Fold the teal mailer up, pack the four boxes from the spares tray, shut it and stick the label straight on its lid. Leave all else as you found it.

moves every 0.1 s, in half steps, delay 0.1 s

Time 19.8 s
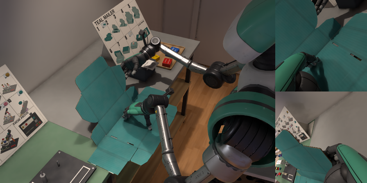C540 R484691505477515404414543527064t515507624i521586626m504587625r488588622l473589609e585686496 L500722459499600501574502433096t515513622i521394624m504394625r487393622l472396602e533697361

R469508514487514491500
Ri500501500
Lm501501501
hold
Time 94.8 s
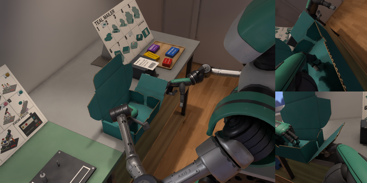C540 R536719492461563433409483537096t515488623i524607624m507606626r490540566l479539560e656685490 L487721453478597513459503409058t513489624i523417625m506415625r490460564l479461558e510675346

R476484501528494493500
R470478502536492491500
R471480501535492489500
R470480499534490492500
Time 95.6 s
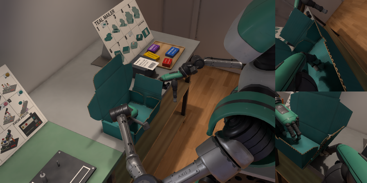C540 R527713492474589462404479517096t515490624i523598626m507604626r490540566l479539560e648681503 L487721453478597513459503409058t513489624i523417625m506415625r490460564l479461558e510675346

R484492495521488498500i501500500
R487494493519488497500i501501500
R487492496517488498500i501501500
R490480503515482504500i501501500
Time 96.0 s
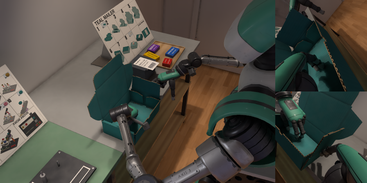C540 R525711491479595475402479505096t515489623i523597626m507604626r490540566l479539560e643680507 L487721453478597513459503409058t513489624i523417625m506415625r490460564l479461558e510675346

R491470509513474507500i501501500
R489470510512468510500
R487478509510468511500
R485484505509470513500
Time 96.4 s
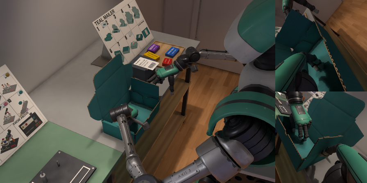C540 R524706492477595481404474485096t515489623i523596627m507604626r490540566l479539560e640676512 L487721453478597513459503409058t513489624i523417625m506415625r490460564l479461558e510675346

R483486502508472512500i501503499
R487492500505482509500
R493498499502492504500
Ri502507499
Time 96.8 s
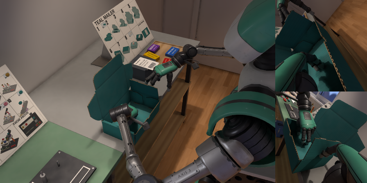C540 R521703493473595482410469469094t515489624i522593627m507604626r490540566l479539560e638674515 L487721453478597513459503409058t513490624i523417625m506415625r490460564l479461558e510675346

hold
hold
Ri503507498
Ri503508498
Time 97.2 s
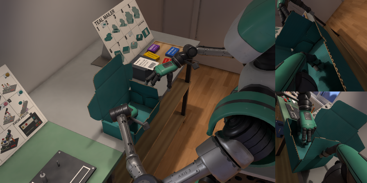C540 R522703493473595482410469469094t515489624i523594627m507604626r490540566l479539560e638673515 L487721453478597513459503409058t513490624i523417625m506415625r490460564l479461558e510675346

hold
R495502498t500505501i502504500m500499500
R484502495502488504500t500511501i501498499m500493500
R473500491502472508500t500514501i500494499m500489500
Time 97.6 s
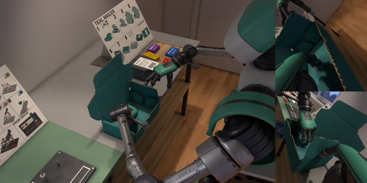C540 R521703493473595482411469468092t515492624i523594627m507604626r490540566l479539560e638673515 L487721453478597513459503409058t513490624i523417625m506415625r490460564l479461558e510675346

R468500489504464512500t500512500i501496498m500489500
R469502487504464512500t500510500i502496499m500489500
R470506484502462508500t500510500i502495499m500488500
R469512482500460504500t500504500m500488500
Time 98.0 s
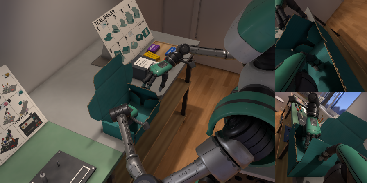C540 R516702491470593478424463447063t515507625i522580626m506590626r490540566l479539560e631677515 L487721453478597513459503409058t513490624i523417625m506415625r490460564l479461558e510675346

R469514480496460502500t500503500m500495500
R469518480496460502500t500503500m500496500
R472522480499462498500
R474530484504464496500t500500499i501504501
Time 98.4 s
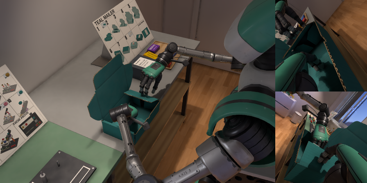C540 R510704487474591469443459429051t515512625i523575625m506581626r490540566l479539560e617681513 L487721453478597513459503409058t513490624i523417625m506415625r490460564l479461558e510675346

R483540488512470489500t500506499i500499500m500496499r500500499l500501498
R492546493520480486500t500501500i500501500m500501500r501500500l500500499
R497538499517490489500i500501500r500500501
R500528500510496493500r500500501
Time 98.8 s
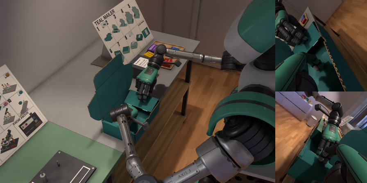C540 R508710485485595473455469416049t515515624i523578625m506580624r490540566l478539559e605680512 L487721453478597513459503409058t513489624i523417625m506415625r490460564l479461558e510675346

Rm500499501
hold
Rt500503500i500500501m500500501
R499494498511500495500t500508500i501500500
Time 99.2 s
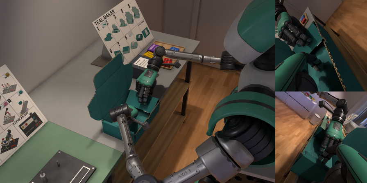C540 R508712485487596475455472415051t515514625i524580625m506580626r490540566l478539559e604680512 L487721453478597513459503409058t513489624i523417625m506415625r490460564l479461558e510675346

R501486493519500488500t500503500i500498500m500498500
R500486491524500486500t500506499i500496499m500495499r500500498l501501499
R497496495526500485500
R496504497527500486500r500500497l500501498
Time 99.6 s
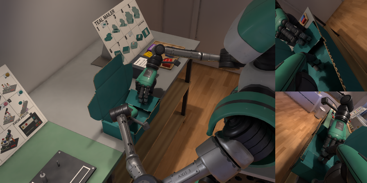C540 R509709484494599488454487412044t515520624i524578625m506580626r490540565l479539559e603678514 L487721453478597513459503409058t513489624i523417625m506415625r490460564l479461558e510675346

R496510497524500486500l500500499
R496510500515500490500l500500499
R496506502507500496500
R496504502502500499500
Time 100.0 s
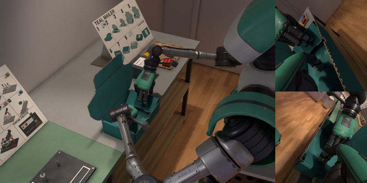C540 R509710484501600502453503412040t515522624i524577625m506578625r490540563l479540557e598676515 L487721453478597513459503409058t513489624i523417625m506415625r490460564l479461558e510675346

hold
hold
hold
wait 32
R494512496506500495500
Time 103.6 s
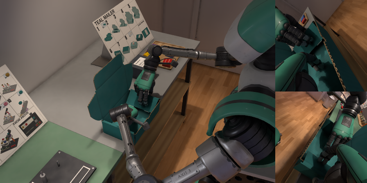C540 R509710484501600503453503412040t515522624i524577625m506578625r490540563l479540557e598676515 L487721453478597513459503409058t513489624i523417625m506415625r490460564l479461558e510675346

R492520493513500491500
R492522493521500489500
R495520498525500487500
R496516500523500488500
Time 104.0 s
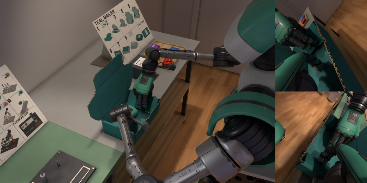C540 R509713483507599514454515413039t515522624i524577625m506576625r490540563l479540557e595675514 L487721453478597513459503409058t513489624i523417625m506415625r490460564l479461558e510675346

R498516501517500489500
R499512503510500493500
R501508506
R496502502 L496502502500500500500
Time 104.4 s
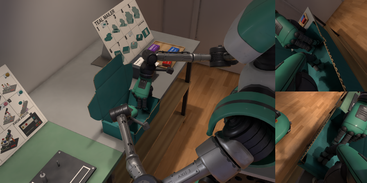C540 R509715483513596524455527415039t515522624i524577625m506576625r490540563l479540557e591674513 L487721453478597513459503409058t513489624i523417625m506415625r490460564l479461558e510675346

hold
hold
hold
hold
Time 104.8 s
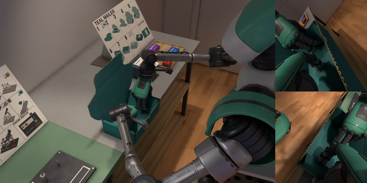C540 R509716483513596524455527415039t515522624i524577625m506577625r490540563l479540557e590674513 L487721453478597513459503409060t515490624i524416626m506415625r490460564l479461558e509675346

L500518496497500499500
L501530493495500498500
L500532491
hold
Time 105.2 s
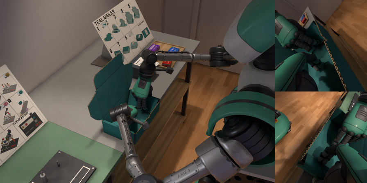C540 R509715483513596524455527415040t515522624i524577625m506577625r490540563l479540557e591674513 L487721453478597513459503409060t513490624i523415625m506415625r490460564l479461558e510675347

Li501500500
hold
hold
R499504507
R501504511
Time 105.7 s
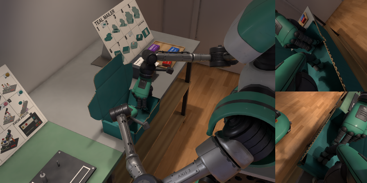C540 R509715483513596524455527415039t515522624i524577625m506577625r490540563l479540557e591674513 L487721453478597512459503409060t513490624i522415625m506415625r490460564l479461558e510675347

R501504511
hold
R496502502t500503500i500496500m500495499 L496502502500500500500
hold
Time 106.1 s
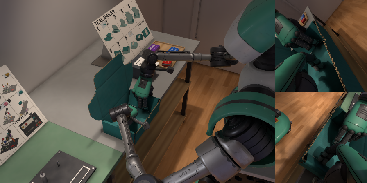C540 R510716484513596524455527415040t515522624i524577625m506578625r490540563l479540557e591674513 L487721453478597512459503409060t513489624i522414625m506415625r490460564l479461558e510675347

Rt500503500i500496500m500495499
Rt500502500i500497500m500496500
Rt500503500i500496500m500495500
hold
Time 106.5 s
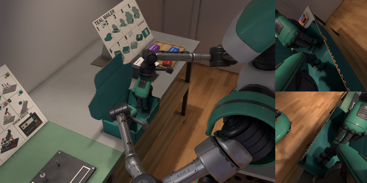C540 R509716484513596524455527415034t515525624i524574625m506574625r490540563l479540557e591674513 L486721453478597512459502409060t515490624i523415625m506415625r490460564l479461558e509675347

Rt500504499i500497500m500495499
Rt500506499i499496500m500495499
Rt500507499m500495499r500501499l500500499
Rt501508498i499496499m500495499
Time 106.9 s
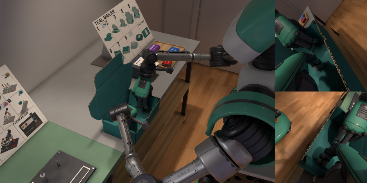C540 R509716484513596524455527415029t515527624i524571625m507571625r490540563l479540557e591674513 L486721453478597512459503409060t515491624i523415625m506415625r490460564l479461558e509675347

Rt501510498i500495499m500494499
Rt501511498i500495499r500500499
Rt501512497m499494498
Rt501513496i500495499m499494498r500500499l501500499
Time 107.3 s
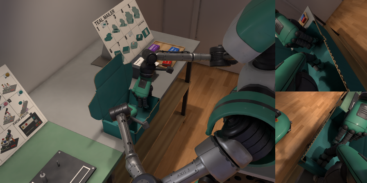C540 R509716485513596524455527415023t515529624i523567625m507568625r490541562l478540556e591674513 L486721453478597512459503409061t514491624i523415625m506415625r490460564l479461558e510675347

Rt501514496i500495499m499494498r500500499 L501510497
Rt501514496i500495499 L502524495497500499500
Rt501515496i499495499m500495499r500500499 L501530493
Rt501516495i499494499m500494499l500501499 L501530493
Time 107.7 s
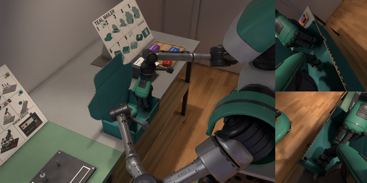C540 R509716485513596524455527415019t515531623i524565624m506565624r490541561l479540555e591674513 L487721453478597513459503409061t513492624i522416625m506415625r490460564l479461558e510675347

Rt502518494m500493498r500501499
Rt502519493i499493498m500492497 L499530494496502497500
Rt502521493i499492498m500491497r500501499
Rt502522492l500500499
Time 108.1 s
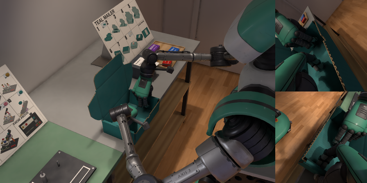C540 R509716485513596524455527415017t515532623i523564624m506565624r490542560l479541554e591674513 L487721453478597513459503409061t513491624i522416625m506415625r490460564l479461558e510675347

Rt502523492i499492498m500491497r499500499
Rt503524491i499491498m500491497
Rt503524491m500491497r500500499
Rt503526490i499491497m500490497
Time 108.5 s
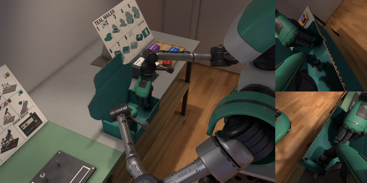C540 R510716485513596524455527415012t515534623i523561624m506561624r490542559l478541554e591674513 L487721453478597513459503409061t512492624i522416625m506415625r490460564l479461558e510675347

Rt503527489i499490497r500501499l500500499
R496500496498500501500t503528488i499490497m499490497
Rt504529487i499491497m499491496r500500499
Rt504530486i499492497m499492497r500500499
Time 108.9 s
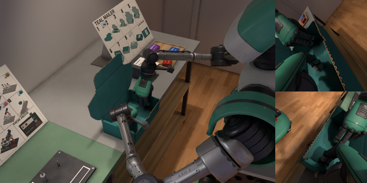C540 R510716485513596524455527415005t515536623i523556624m506556623r490542558l478541553e592674513 L487721453478597513459503409061t512492624i522416625m506415625r490460564l479461558e510675347

Rt504531485i499491497m500492496l501501499
Rt504532484m500491496
Rt505533483i498491496r500501499
Rt505534482i498490495m499490495
Rt505535482
Rt505536481i499489496m499489495r500500499l500500499
R495500494496500502500
R496498497489500505500
